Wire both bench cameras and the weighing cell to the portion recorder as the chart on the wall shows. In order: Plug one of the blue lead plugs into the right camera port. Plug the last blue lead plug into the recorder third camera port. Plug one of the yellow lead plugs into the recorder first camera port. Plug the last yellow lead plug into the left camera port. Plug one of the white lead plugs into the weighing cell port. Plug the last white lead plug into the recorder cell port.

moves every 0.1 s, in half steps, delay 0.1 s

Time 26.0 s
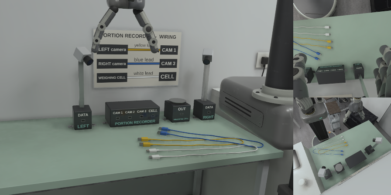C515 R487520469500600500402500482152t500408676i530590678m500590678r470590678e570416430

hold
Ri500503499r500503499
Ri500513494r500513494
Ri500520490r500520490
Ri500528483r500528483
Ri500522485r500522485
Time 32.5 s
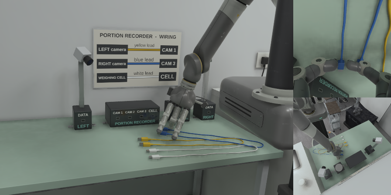C515 R532605525471596503476495403014t500480658i530621660m500517660r470624658e594456490

Rt500503500m500495500
Rt500503500m500495500
Rt500504500m500495500
Rt500504500m500495500
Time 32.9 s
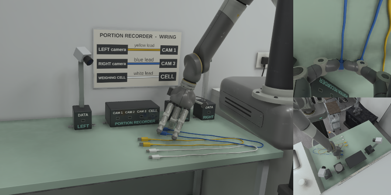C515 R532605525471596503476495403005t500483658i530621660m500512660r470624657e594456490

Rt500505500m500495500
Rt500505499
R500496500t500505499
R500488500t500502498i500502498m500496498r500499501
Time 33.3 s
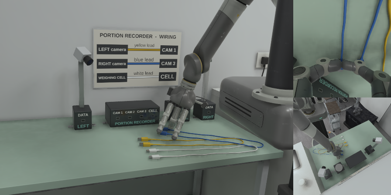C515 R532605525471596503476495403000t500488659i530621660m500508661r470624657e594456490

R500478500i500499500r500496503
R500472500i500498501r500495505
R500468500i500499501m500496498r500495504
R500466500t500502499i500501499r500493505
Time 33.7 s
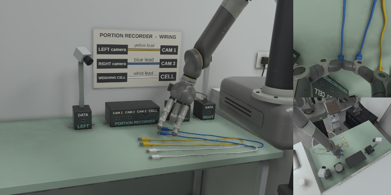C515 R531600525471596503476495403000t500488658i530615665m500507660r470620661e595453488

R500474500i500502498r500494505
Rm500497498r500494504
Ri500497502r500495503
R500500500t500501499i500495503r500498501
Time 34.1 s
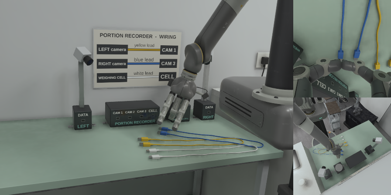C515 R531596525471596503476495403000t500488658i530617664m500507660r470613666e596449486

Ri500495504r500499501
R496494502t500500499i500498501m500500499r500501499
R490490502t500495500i500506496m500507500r500506496
R486498504t500489500i500511491m500513500r500512491
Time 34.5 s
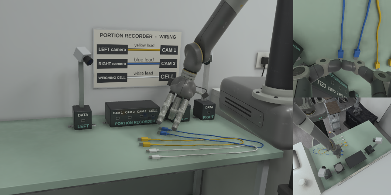C515 R531595525471596503476495403000t500487658i530612667m500508660r470612667e596449486

R488514503498502501500t500489500i500512491m500514500r500512491
R493518503
R498510501500500500500r500503497
hold
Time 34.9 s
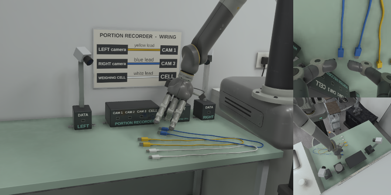C515 R529597526470595502475494403022t500477658i530624657m500521660r470624658e595451487

Rt500500501m500499500
Rm500499500r500503497
R502508499
R507518497
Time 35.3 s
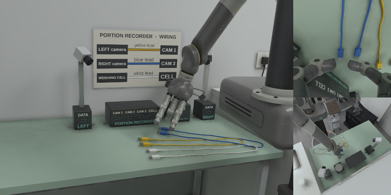C515 R529597526470596502476495403022t500476658i530625657m500522660r470622660e595451487

R510530498t500500499e493516509
R508536499
R504536498
R503532501
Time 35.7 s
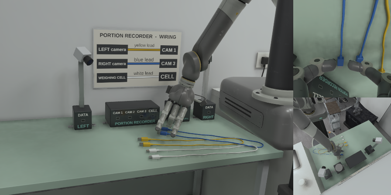C515 R530604525470596502476494403022t500476658i530625657m500521660r470622659e593455490

R500526500
R500518500
R500512500502498499500
hold
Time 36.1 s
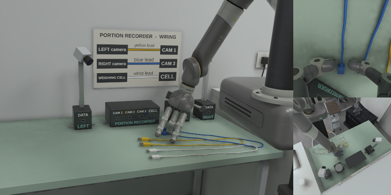C515 R530609526470596502476495403021t500477657i530625657m500521660r470622659e592459492

Rt500499502
hold
Rr500503497
Rt500503502m500495501
Rm500495500
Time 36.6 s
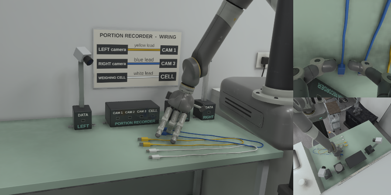C515 R530609526471596503477496403021t500477657i530625657m500521660r470622660e592459492

Rt500503501m500495500r500503497
Rt500503501m500495500
Rt500503501m500495500
Rm500495500
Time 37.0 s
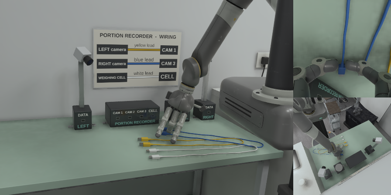C515 R531609526471596503477496403011t500481657i530625657m500515660r470621660e592459492

Rt500503501m500495500
Rt500503501m500495500
Rt500503501m500495500
Rt500504501
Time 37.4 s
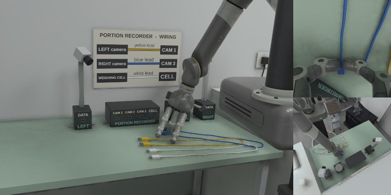C515 R531609526471596503477496403002t500484657i530625657m500509660r470621660e592459492

Rt500499501m500499500
Rt500502499i500497502m500494497r500502498
R500502496t500503498i500495504m500493496r500499500
R500494496i500493506m500493496r500498502
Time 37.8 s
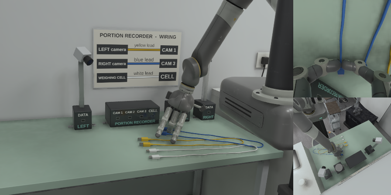C515 R530609526471596503477496403000t500485657i530623658m500508660r470620661e592459492

R499482498t500504498i500492506m500492496r500498502
R500472500t500505498i500492506m500492495r500498501
R500466500t500504498i500492506m500492496r500496503
R500464500i500492505m500493496r500494504
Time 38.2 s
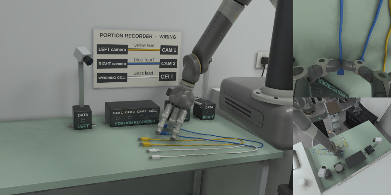C515 R530604525471596503476495403000t500485657i530613666m500507660r470615665e593455490

R500474500i500492505r500492505
Ri500492505r500493505
Ri500492505r500492505
Ri500492505
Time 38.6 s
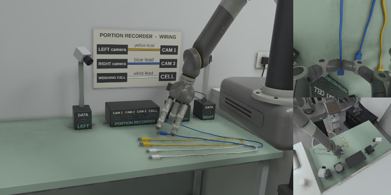C515 R530600525471596502476495403000t500485657i530604672m500507660r470607671e594453488

Ri500499500r500503498
Ri500508495r500508495
Ri500508495
Ri500508495r500507495
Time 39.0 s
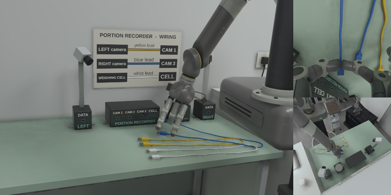C515 R530600525471596502476495403000t500485657i530605671m500507660r470609669e594453488

Ri500508495r500505496
Ri500508495r500505496
Ri500508494r500506495
Ri500508494r500507494
